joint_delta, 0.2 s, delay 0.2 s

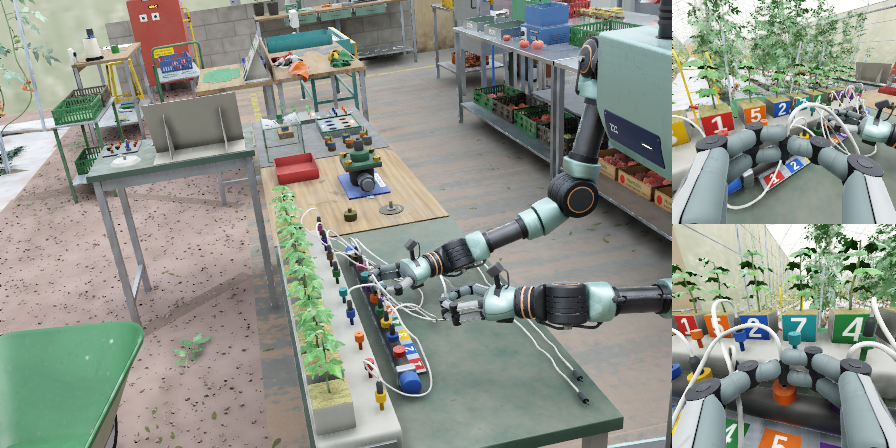R joints 10 -5 65 122 -20 -39, 672 -126 79, 95 32 -5, 32 -95 0, 2, tips 0 -11 130, 12 5 131, -12 10 131. L joints -11 2 107 69 -34 23, 555 125 165, 84 -53 -13, -53 -85 0, 2, tips 0 11 129, 12 -5 131, -12 -9 131. Torso joints 813. Base. Camera 780 1244 843, -3 -92 -40, -99 8 -12

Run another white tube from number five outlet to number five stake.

R505502478522495476498t500523482i500479485m500480486 L503499496498499501498t500482488i500515490m500515491 B500500500
